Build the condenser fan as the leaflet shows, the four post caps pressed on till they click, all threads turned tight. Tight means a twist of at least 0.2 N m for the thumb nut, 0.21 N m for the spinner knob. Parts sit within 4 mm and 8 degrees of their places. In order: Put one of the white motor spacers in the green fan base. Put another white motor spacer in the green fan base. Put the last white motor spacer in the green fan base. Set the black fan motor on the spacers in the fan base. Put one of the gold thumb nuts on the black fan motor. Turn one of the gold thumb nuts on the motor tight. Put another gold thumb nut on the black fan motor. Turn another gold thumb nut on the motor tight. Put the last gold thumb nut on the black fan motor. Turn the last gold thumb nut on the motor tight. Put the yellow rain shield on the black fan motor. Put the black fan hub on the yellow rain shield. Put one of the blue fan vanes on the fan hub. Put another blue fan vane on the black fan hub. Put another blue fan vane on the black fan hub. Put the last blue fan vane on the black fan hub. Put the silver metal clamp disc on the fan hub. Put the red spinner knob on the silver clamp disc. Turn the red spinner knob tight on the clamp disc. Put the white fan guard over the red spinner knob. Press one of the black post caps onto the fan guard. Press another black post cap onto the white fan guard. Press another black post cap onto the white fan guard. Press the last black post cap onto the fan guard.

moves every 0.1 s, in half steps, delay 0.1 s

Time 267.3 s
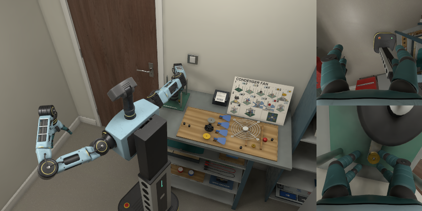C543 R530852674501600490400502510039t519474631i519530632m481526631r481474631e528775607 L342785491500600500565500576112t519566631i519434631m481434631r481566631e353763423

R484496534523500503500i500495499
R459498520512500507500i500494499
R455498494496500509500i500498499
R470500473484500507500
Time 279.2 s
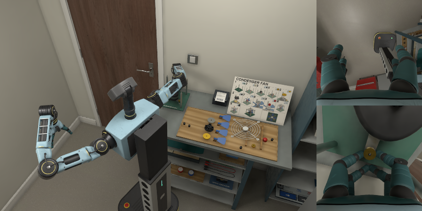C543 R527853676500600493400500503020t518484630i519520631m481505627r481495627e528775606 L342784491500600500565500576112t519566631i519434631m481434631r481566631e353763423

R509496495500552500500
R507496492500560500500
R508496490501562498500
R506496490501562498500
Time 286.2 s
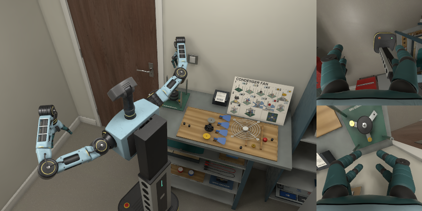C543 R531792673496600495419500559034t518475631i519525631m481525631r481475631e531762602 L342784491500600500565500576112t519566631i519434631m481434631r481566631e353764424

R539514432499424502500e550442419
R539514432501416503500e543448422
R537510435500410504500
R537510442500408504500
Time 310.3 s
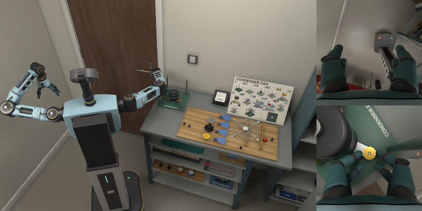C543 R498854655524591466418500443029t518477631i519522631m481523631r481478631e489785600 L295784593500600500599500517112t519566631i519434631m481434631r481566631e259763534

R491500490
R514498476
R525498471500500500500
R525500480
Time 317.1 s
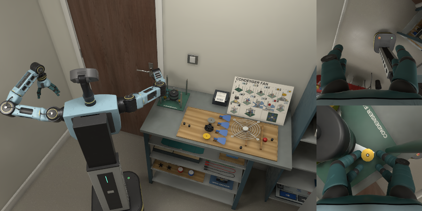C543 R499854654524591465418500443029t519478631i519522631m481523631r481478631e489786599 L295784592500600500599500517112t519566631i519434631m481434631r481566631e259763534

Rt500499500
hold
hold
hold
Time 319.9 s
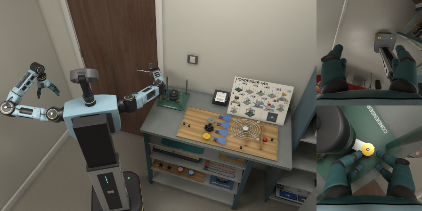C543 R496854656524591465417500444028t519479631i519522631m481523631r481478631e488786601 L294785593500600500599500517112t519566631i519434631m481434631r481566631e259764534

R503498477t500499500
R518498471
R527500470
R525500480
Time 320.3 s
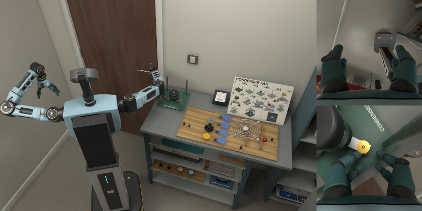C543 R496854654524591466418500443032t518475631i519522631m481523631r481478631e491785598 L294785593500600500599500517112t519566631i519434631m481434631r481566631e259764534

R519498495
R503498514t501505499
R485498526
R471500523t500502500
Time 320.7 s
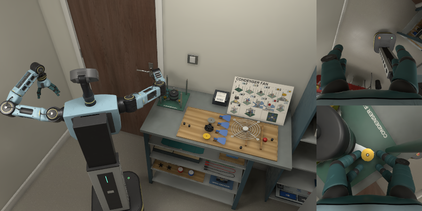C543 R499854654524591465418500443029t519478631i519522631m481523631r481478631e489785600 L295784592500600500599500517112t519566631i519434631m481434631r481566631e259764534

R468500509t500499500
R484498491
R503498477
R518498471
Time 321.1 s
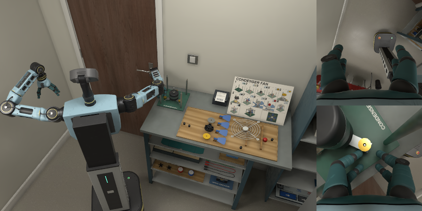C543 R494854656524591465418500443029t519478631i519522631m481523631r481478631e489785600 L294785593500600500599500517112t519566631i519434631m481434631r481566631e259764534

R525500469
R525500480
R519500497t500505500
R503498514
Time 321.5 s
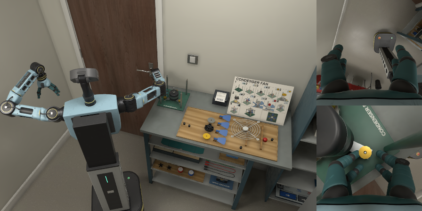C543 R498854653524591466418500443032t519474631i519522631m481523631r481478631e492785597 L295785593500600500599500517112t519566631i519434631m481434631r481566631e259764534

R485498526t500504500
R471498523
R468498509t500499500
R482498491
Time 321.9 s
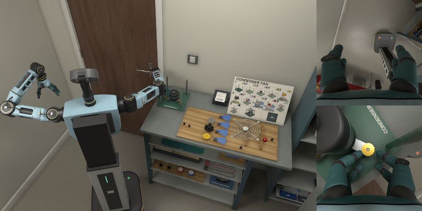C543 R496854656524591465417500444027t519479631i519522631m481523631r481478631e488786601 L295785593500600500599500517112t519566631i519434631m481434631r481566631e259764534

R503498477
R518500471
R527500470
R527500481
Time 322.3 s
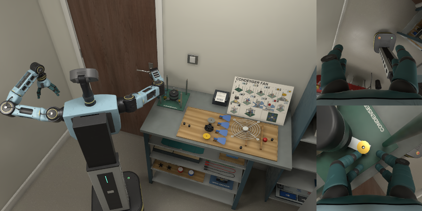C543 R496854654524591466418500443032t518474631i519522631m481523631r481478631e491785598 L294785593500600500599500517112t519566631i519434631m481434631r481566631e259764534

R519500497t501505499
R503498514
R485498526t501504499
R471498523t500502500
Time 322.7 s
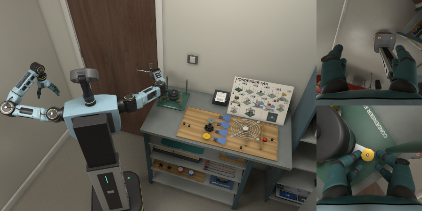C543 R499854654524591465418500443029t519478631i519522631m481523631r481478631e489786600 L295784592500600500599500517112t519566631i519434631m481434631r481566631e259764534

R468498509t500500501
R482498491
R503498477t500499500
R518500471
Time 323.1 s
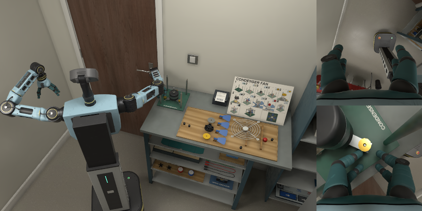C543 R494854656524591465418500443028t519478632i519522631m481523631r481478631e489786600 L294785593500600500599500517112t519566631i519434631m481434631r481566631e259764534

R527500470
R525500480
R519500495
R503498514t500505499
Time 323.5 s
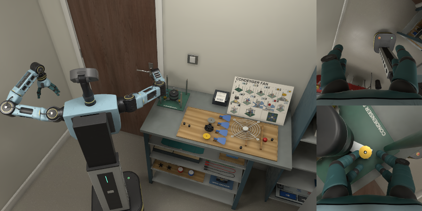C543 R498854653524591466418500443032t519475631i519522631m481523631r481478631e492785597 L295785593500600500599500517112t519566631i519434631m481434631r481566631e259764534

R485498526
R471498523t500502500
R468500509t500499500
R484498491
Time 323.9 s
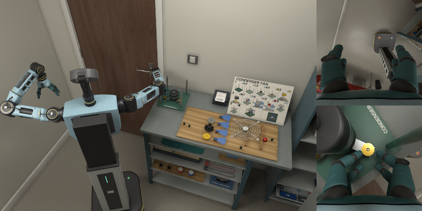C543 R496854656524591465417500444028t519479631i519522631m481523631r481478631e488786601 L294785593500600500599500517112t519566631i519434631m481434631r481566631e259764534

R503498477
R518498471
R525500469
R525500480
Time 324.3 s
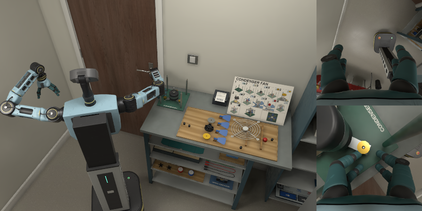C543 R496854654524591466418500443032t518474631i519522631m481523631r481478631e491785598 L294785593500600500599500517112t519566631i519434631m481434631r481566631e259764534

R519500497t501505500
R504498517
R489498528t500504500
R484498524
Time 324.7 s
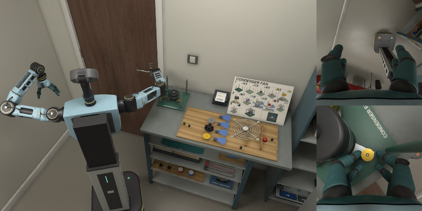C543 R499854654524591465418500443028t519478631i519522631m481523631r481478631e489786600 L295784592500600500599500517112t519566631i519434631m481434631r481566631e259764534

Rt500499500
hold
hold
hold
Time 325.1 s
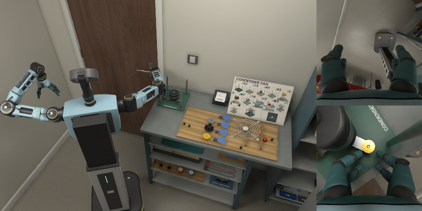C543 R497854657524591465417500444029t519478631i519522631m481523631r481478631e488786601 L295785593500600500599500517112t519566631i519434631m481434631r481566631e259764534

hold
R486500497
R476500495
R485498485
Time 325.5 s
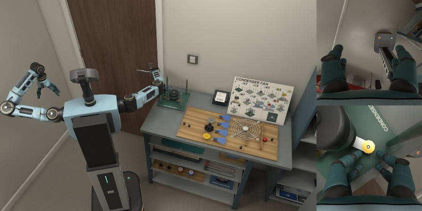C543 R496854657524591465418500443029t519477631i519522631m481523631r481478631e488786601 L295785593500600500599500517112t519566631i519434631m481434631r481566631e259764534

R503498477
R518498471
R527498470
R527500481
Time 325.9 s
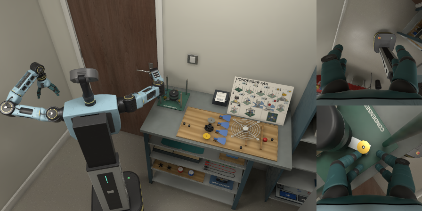C543 R496854654524591466418500443032t518474632i519522631m481523631r481478631e491785598 L294785593500600500599500517112t519566631i519434631m481434631r481566631e259764534

R519500497t500505499
R502498516t500505499
R485498526t500504499
R471498523t500502500
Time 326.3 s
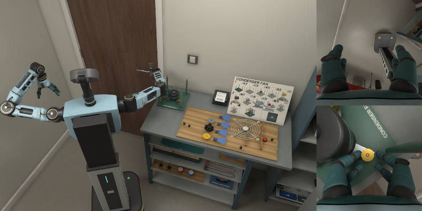C543 R499854654524591465418500443029t518478631i519522631m481523631r481478631e489786600 L295784592500600500599500517112t519566631i519434631m481434631r481566631e259764534

R468498509t500499500
R482498491
R503498477
R518498471
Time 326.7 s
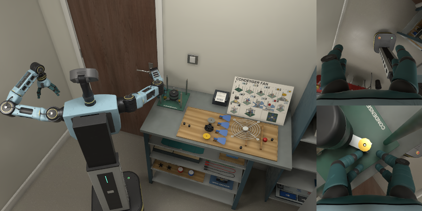C543 R494854656524591465418500443029t518478631i519522631m481523631r481478631e489786600 L294785593500600500599500517112t519566631i519434631m481434631r481566631e259764534

R527500472
R527500481
R519500495t501504500
R503498514t501505500
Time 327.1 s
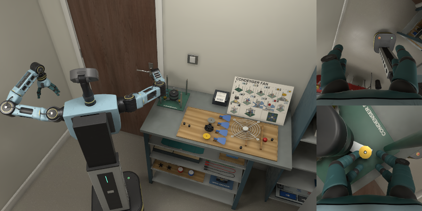C543 R498854653524591465418500443032t518475631i519522631m481523631r481478631e492786597 L295785593500600500599500517112t519566631i519434631m481434631r481566631e259764534

R485498526t501504500
R471498523
R468498511t500499500
R482498491
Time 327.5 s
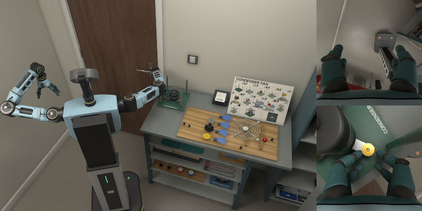C543 R496854656524591465417500444027t519479631i519522631m481523631r481478631e488786601 L295785593500600500599500517112t519566631i519434631m481434631r481566631e259764534

R503498477
R519498469
R527500470
R525500482t500503499
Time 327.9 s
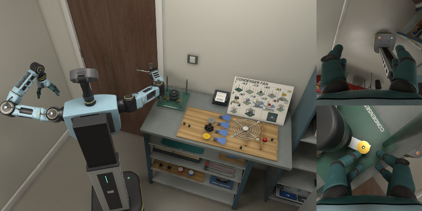C543 R496853654524591466418500443032t518474632i519522631m481523631r481478631e491786598 L294785593500600500599500517112t519566631i519434631m481434631r481566631e259764534

R519500497
R502498516t500505499
R485498526t501504499
R471498523t500502500
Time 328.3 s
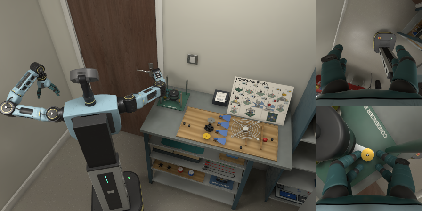C543 R498854654524591465418500443029t518478631i519522631m481523631r481478631e489786599 L295784592500600500599500517112t519566631i519434631m481434631r481566631e259764534

R468500509t500500501
R484498491
R503498477t500499500
R519498469
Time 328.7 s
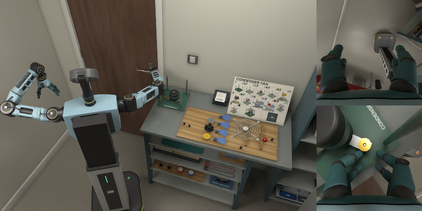C543 R494854656524591465418500443028t518478631i519522631m481523631r481478631e489786600 L294785593500600500599500517112t519566631i519434631m481434631r481566631e259764534

R525500469
R527500481
R519500495
R503498514t501505499
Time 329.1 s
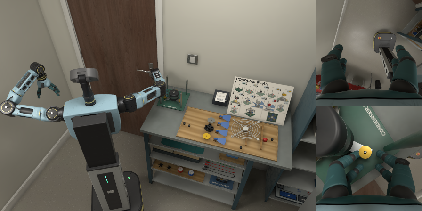C543 R498854653524591466418500443032t518475631i519522631m481523631r481478631e492786597 L295785593500600500599500517112t519566631i519434631m481434631r481566631e259764534

R485498526
R471498523
R468500509t500500501
R482498491
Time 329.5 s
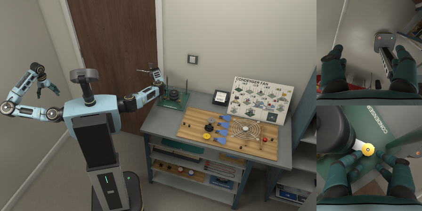C543 R496854656524591465417500444028t519479631i519522631m481523631r481478631e488786601 L294785593500600500599500517112t519566631i519434631m481434631r481566631e259764534

R503498477t500499500
R518498471
R527500470
R527500481
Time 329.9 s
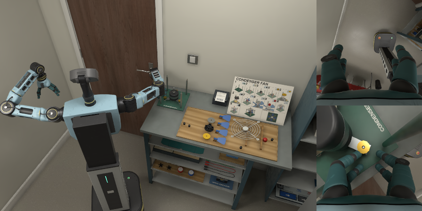C543 R496854654524591466418500443032t518474631i519522631m481523631r481478631e491786598 L294785593500600500599500517112t519566631i519434631m481434631r481566631e259764534

R519500495
R503498514t500505499
R485498526t500504500
R471498523t500502500
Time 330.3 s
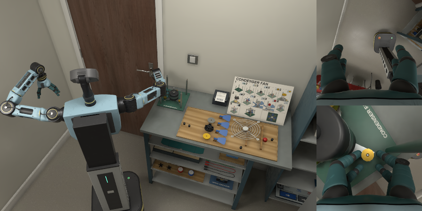C543 R499854654524591465418500443029t519478631i519522631m481523631r481478631e489786599 L295784592500600500599500517112t519566631i519434631m481434631r481566631e259764534

R468500509t500500501e485496515
R482498491t500499500
R503498477
R518498471t500499500
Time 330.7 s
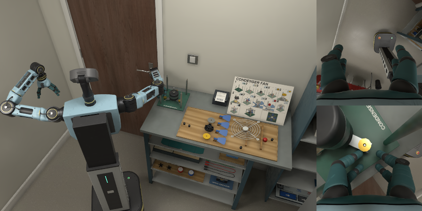C543 R494854656524591465418500443028t519478631i519522631m481523631r481478631e489785600 L294785593500600500599500517112t519566631i519434631m481434631r481566631e259764534

R527500470
R525500480
R519500495t501504499
R503498514t501505499
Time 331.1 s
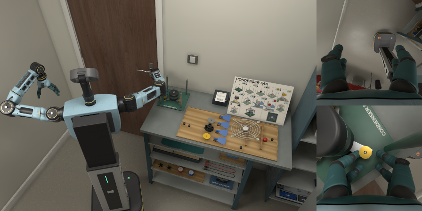C543 R498854653524591466418500443032t518475632i519522631m481523631r481478631e492785597 L295785593500600500599500517112t519566631i519434631m481434631r481566631e259764534

R485498526
R471498523t500502500
R468498509t499500500
R482498491t499499500
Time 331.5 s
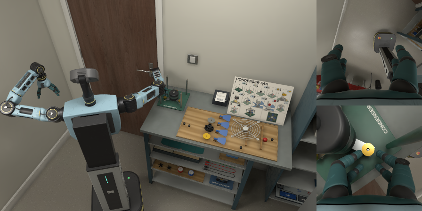C543 R496854656524591465417500444028t519479631i519522631m481523631r481478631e488786601 L294785593500600500599500517112t519566631i519434631m481434631r481566631e259764534

R503498477
R518500471t500499500
R527500472
R527500481
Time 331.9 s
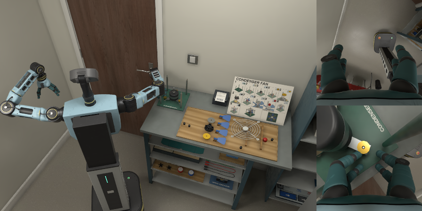C543 R496854654524591466418500443032t518475631i519522631m481523631r481478631e491785598 L294785593500600500599500517112t519566631i519434631m481434631r481566631e259764534

R519500495t501504500
R503498514t501505500
R487498527
R484498524
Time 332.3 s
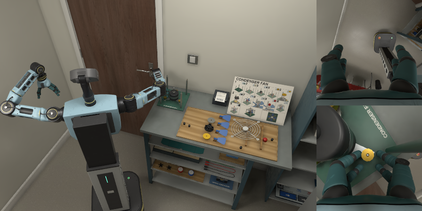C543 R499854654524591465418500443029t519478631i519522631m481523631r481478631e489786600 L295784592500600500599500517112t519566631i519434631m481434631r481566631e259764534

Rt500499500
R497498503
hold
hold
